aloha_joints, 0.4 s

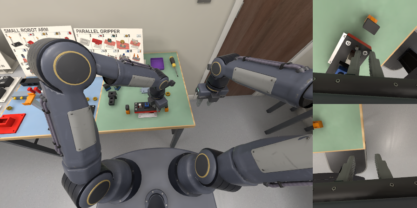R joints 13 1 16 119 -23 63 14, 337 -249 172, 0 0 -100, 0 -100 0, 40. L joints -35 43 3 103 -23 50 -7, 384 -34 76, 0 0 -100, -88 -47 0, 16. Torso joints 431. Base. Head -4 58. Camera 41 -6 670, 53 -4 -85, -7 -100 0
[-0.619, 0.745, 0.048, 1.789, -0.409, 0.872, -0.116, 0.15, 0.227, 0.024, 0.285, 2.082, -0.401, 1.092, 0.251, 0.36, 0.431, 0.000, 0.000, 0.000, -0.071, 1.014]

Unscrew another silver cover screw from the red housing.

[-0.619, 0.743, 0.048, 1.791, -0.409, 0.873, -0.116, 0.06, 0.227, 0.024, 0.285, 2.082, -0.401, 1.092, 0.251, 0.36, 0.431, 0.000, 0.000, 0.000, -0.072, 1.013]
